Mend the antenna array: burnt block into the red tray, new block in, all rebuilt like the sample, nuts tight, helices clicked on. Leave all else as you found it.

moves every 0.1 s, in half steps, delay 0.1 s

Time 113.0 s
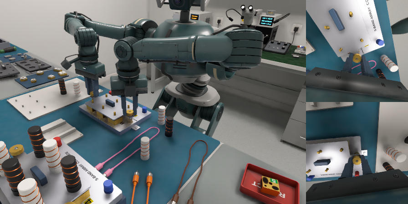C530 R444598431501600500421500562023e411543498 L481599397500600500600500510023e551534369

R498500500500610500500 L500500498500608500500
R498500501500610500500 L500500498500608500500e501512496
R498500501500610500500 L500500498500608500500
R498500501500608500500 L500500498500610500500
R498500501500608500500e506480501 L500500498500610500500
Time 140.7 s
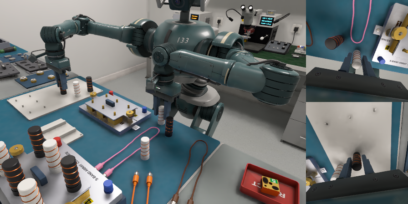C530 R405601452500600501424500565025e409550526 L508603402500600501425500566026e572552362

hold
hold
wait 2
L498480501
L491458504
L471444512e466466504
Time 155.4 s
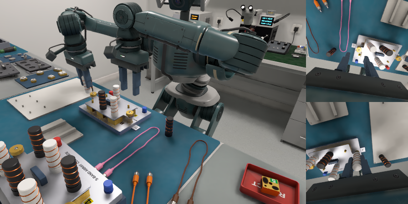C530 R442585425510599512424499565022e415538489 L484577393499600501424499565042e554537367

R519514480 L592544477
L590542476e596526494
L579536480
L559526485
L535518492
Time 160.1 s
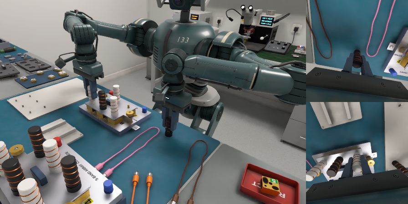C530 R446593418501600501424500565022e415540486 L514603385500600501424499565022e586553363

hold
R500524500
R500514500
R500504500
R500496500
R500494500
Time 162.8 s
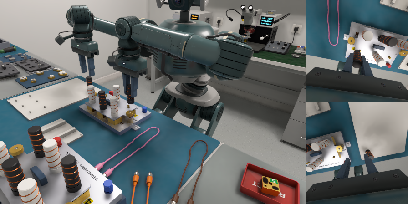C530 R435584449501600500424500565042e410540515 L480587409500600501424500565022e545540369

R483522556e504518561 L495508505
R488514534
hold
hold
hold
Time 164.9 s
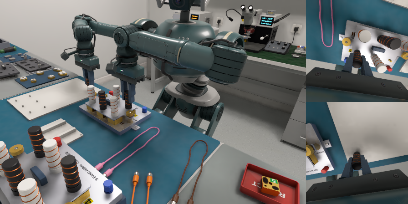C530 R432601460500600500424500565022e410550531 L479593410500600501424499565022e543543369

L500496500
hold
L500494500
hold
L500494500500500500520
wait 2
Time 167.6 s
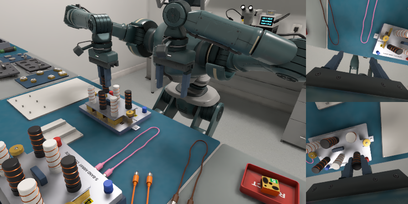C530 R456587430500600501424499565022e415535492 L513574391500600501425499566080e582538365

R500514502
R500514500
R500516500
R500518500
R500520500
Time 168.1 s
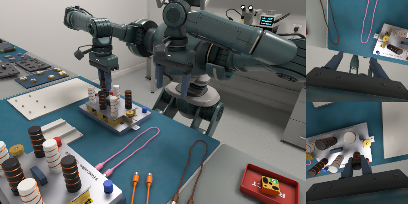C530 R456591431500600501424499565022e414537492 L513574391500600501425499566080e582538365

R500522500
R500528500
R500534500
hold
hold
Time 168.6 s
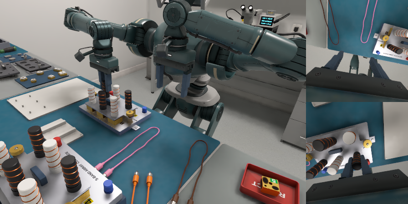C530 R456592430500600500424500565022e414538492 L513574391499600500425499566080e582538365

R500524500
R500516500
R500506500
R500496500
R500494500 L500498500
hold
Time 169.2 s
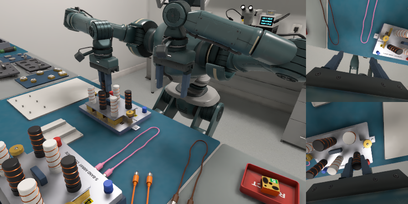C530 R456592430500600500424500565022e414538492 L513574391500600501425499566080e582538365

hold
hold
R500494500500500500520
hold
hold
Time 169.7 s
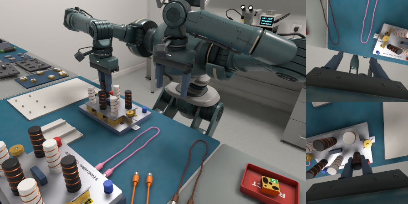C530 R456591430500600500424500565028e414538492 L513573391500600501425499566080e582538365

hold
hold
hold
R500498500
R500478500
R500454500500500500538
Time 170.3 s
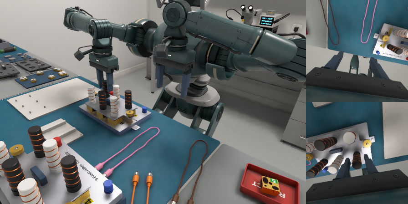C530 R456590430500600500424500565042e414538492 L513574391500600501425499566080e582538365

R499428504e508466508
R493414513e508462518
R473428537e498476545
R453454559e485496571
R441480574e480514586
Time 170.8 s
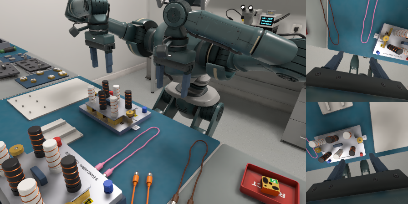C530 R452572436500600500424500565077e415531497 L513574391500600501425499566080e582538365

R438500580e480528594
R437508582e488530596
R440510578
R452508563
R465506543
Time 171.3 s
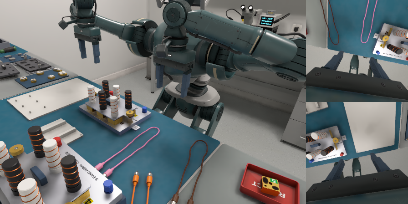C530 R436572458500600500424500565080e411537523 L513574391500600501425499566080e582538365

R483502521
hold
R500500500
hold
hold
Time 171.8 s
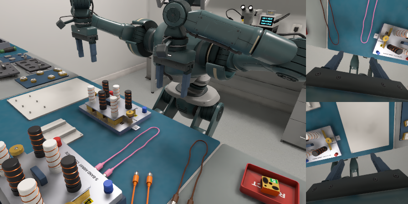C530 R433572462499600500424500565080e411541530 L513574391500600501425499566080e582538365

hold
hold
hold
hold
hold
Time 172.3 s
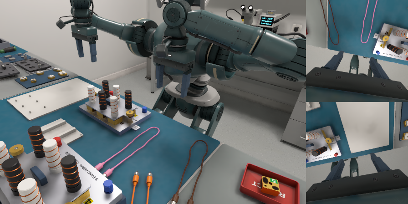C530 R433572462499600500424499565080e411541529 L513574391500600501425499566080e582538365

done
